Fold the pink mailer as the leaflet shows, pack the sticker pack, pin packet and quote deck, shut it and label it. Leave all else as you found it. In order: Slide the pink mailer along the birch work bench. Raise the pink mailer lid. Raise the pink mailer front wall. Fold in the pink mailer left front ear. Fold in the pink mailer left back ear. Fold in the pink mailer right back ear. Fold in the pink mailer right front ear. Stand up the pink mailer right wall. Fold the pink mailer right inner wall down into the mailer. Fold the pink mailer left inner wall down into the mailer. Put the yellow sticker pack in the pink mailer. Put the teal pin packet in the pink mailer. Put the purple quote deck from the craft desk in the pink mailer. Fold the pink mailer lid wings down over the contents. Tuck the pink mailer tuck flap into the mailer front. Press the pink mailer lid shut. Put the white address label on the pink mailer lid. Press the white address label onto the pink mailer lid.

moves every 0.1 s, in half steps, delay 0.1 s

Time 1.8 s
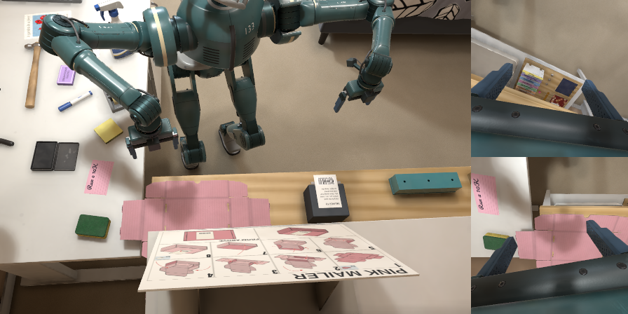C564 R462747372500600500595500530110e404685420 L624759428501600501595499531110e641716501

hold
R500494500 L500494500
R500480500e500482500 L500480500e500482500
R500464500e500464500 L500464500e500464500
R500458500e500456500 L500458500e500456500
R500462500e500460500 L500462500e500460500
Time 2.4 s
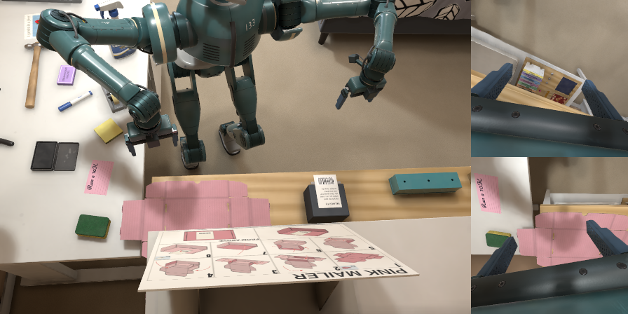C564 R462741372500600499595500530110e404681420 L624754428501600501595499531110e641712501

R500472500e499466499 L500472500e500466500
R500488500 L500488500
hold
R500500500
hold
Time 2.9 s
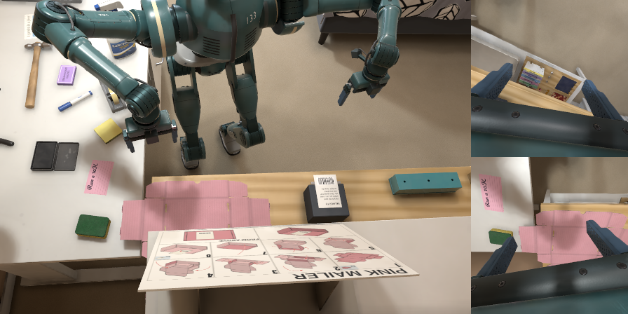C564 R462737372500600500595500530110e404674420 L624749428501600501595499531110e641705501

hold
B500500499
B502500491
B506500477
B509500461
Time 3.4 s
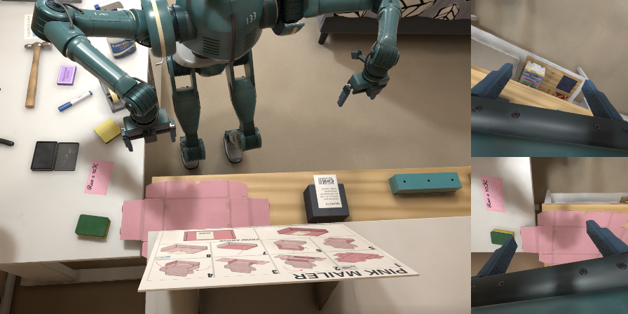C564 R460736373500600499596500528110e404674421 L623749425501600501596499529110e641705499

B512500448
B515500439
B516500434
B516499433
B515499437
